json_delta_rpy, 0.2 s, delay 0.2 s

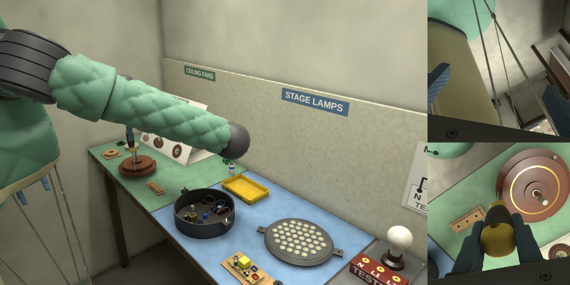R 519 -19 206, -1 1 -100, 66 75 0, 31. L 244 278 -8, -16 -65 -74, 51 -70 50, 110. Base. Camera -295 -895 679, 79 46 -41, 50 -87 -2

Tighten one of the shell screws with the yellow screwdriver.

{"right": {"position": {"x": -0.6, "y": 0.5, "z": 3.4}, "rotation": {"roll": 0.1, "pitch": 0.1, "yaw": 21.3}, "grip": 0.20}}
